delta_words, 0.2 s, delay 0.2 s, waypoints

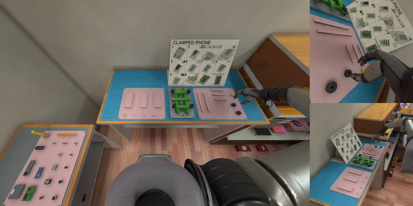R 513 531 340, 0 100 0, -44 0 90, 34, tips 12 16 105, 20 62 105, 5 63 105, -8 34 55. Base. Head 0 59. Camera 603, 0 86 52, 100 0 0

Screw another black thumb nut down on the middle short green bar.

R right 9 down 31 away 1 ccw 1 open 1t500499500i500500500m500499500r500500500 B501499500 E497499
